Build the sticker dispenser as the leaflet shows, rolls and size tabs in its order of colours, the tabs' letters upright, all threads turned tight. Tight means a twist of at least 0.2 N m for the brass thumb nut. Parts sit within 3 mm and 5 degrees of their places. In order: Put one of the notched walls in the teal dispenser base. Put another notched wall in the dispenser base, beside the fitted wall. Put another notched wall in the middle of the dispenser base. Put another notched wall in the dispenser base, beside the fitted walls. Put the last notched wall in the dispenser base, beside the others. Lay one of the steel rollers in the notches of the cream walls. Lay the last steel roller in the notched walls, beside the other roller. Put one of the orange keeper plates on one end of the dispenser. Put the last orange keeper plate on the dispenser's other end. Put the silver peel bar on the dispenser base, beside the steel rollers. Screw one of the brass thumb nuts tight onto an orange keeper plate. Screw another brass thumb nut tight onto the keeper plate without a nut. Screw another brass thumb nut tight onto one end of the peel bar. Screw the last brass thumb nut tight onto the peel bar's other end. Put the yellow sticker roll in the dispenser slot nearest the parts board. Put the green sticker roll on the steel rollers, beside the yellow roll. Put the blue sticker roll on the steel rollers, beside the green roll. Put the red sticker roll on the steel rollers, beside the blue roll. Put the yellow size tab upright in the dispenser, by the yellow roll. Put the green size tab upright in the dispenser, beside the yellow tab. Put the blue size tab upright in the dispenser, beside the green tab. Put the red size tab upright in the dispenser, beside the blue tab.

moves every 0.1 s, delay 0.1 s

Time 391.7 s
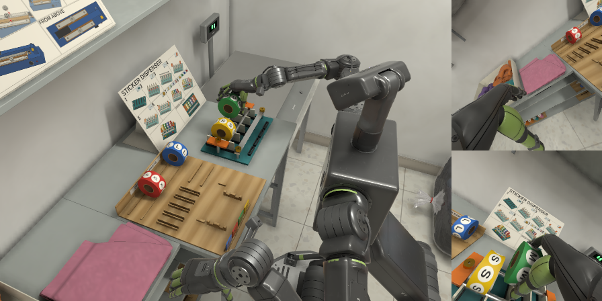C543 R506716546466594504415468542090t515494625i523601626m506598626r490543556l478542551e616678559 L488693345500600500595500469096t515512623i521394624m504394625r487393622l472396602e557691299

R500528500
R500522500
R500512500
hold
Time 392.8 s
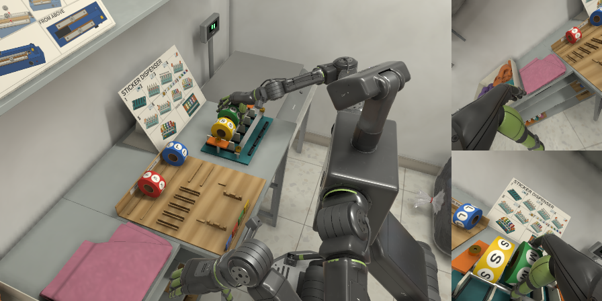C543 R506726545466594504415468542090t515495625i524601626m507598626r490543556l478542551e615680559 L488693345500600500595500469096t515512623i521394624m504394625r487393622l472396602e557691299

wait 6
Rt499515502i500492502m500492500
R500499501
R501501502499500500500
R501503502498501501500
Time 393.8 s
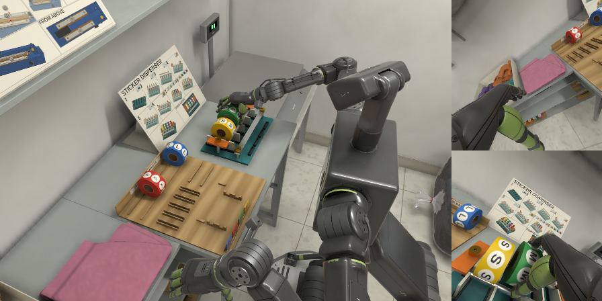C543 R505726546466594504415468542088t514496625i524601626m506598626r490543556l478542551e615680559 L488693345500600500595500469096t515512623i521394624m504394625r487393622l472396602e557691299

R500504502
R500504501500500500500t501514502
R500506500
R500508499
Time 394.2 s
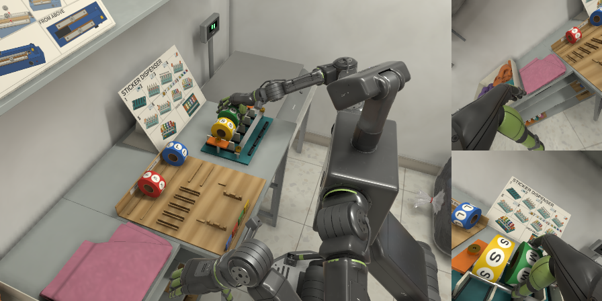C543 R506729546466594503415468543088t514496625i524601626m506598626r490543556l478542551e615680559 L488693345500600500595500469096t515512623i521394624m504394625r487393622l472396602e557691299

R500508499
R500506500
R500504500
R500502500t502514502m499492500
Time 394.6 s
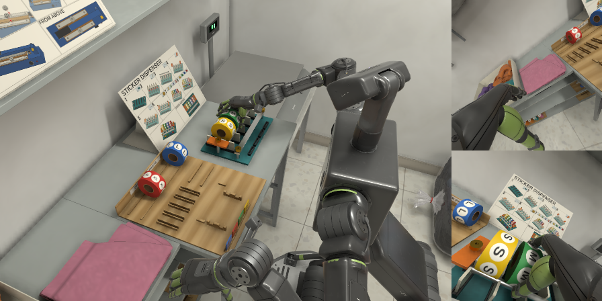C543 R506732546466594503415468543088t514496625i524601626m506598626r490543556l478542551e614681559 L488693345500600500595500469096t515512623i521394624m504394625r487393622l472396602e557691299

hold
hold
R500500500t501511502i499494501m500494500
Rt500504501i500498501m500498500
Rt500499500i500501500m500501500
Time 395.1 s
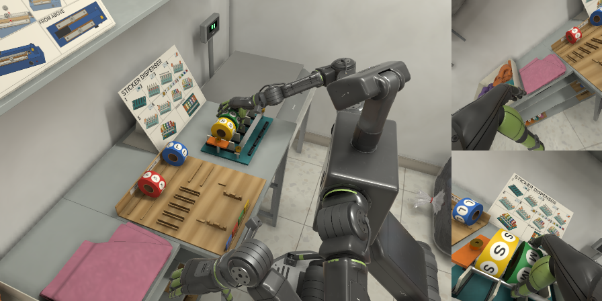C543 R506732546466594503415468543092t515494625i524603625m506599626r490543556l478542551e614681559 L488693345500600500595500469096t515512623i521394624m504394625r487393622l472396602e557691299

Rt500498499i500503499m500503500
Rt500497499m500504500
hold
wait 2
Ri501500500
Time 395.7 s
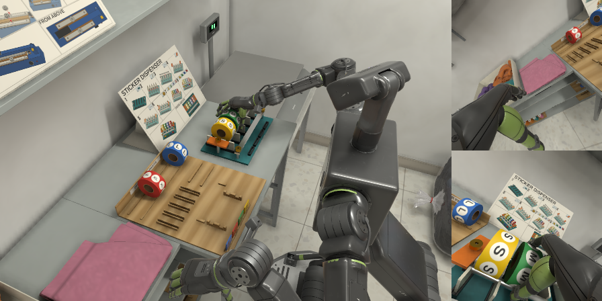C543 R505732546466594503415468543095t515492624i524602626m506603626r490543556l478542551e614681559 L488693345500600500595500469096t515512623i521394624m504394625r487393622l472396602e557691299

hold
Ri501501500
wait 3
Ri500499500
hold
hold
Rt500498500i500501500m500502500r500499502l500499501
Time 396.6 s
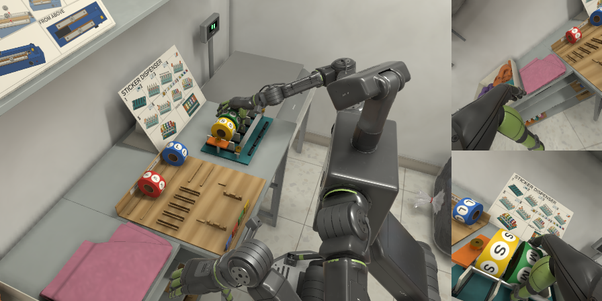C543 R506732546466594503415468543096t515492624i524602625m506603626r490543556l478542551e614681559 L488693345500600500595500469096t515512623i521394624m504394625r487393622l472396602e557691299

Rt500497500i499502500m500503500r500497503l500498505
Ri499502499r500498506l500499504
Rm500502499r500499504l500499503
Ri500502499r500499503l500500502
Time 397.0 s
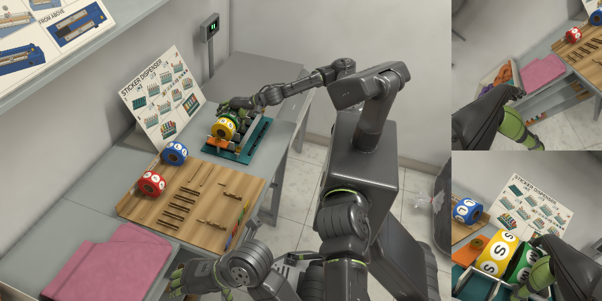C543 R505732546466594503415468543096t515489623i524603625m506606626r490540561l478540555e614681559 L488693345500600500595500469096t515512623i521394624m504394625r487393622l472396602e557691299

Rt500499500r500500502
Ri500503499r500500502l501500502
R501499500i500504499
R501490500r500500501
R500478500l500499501
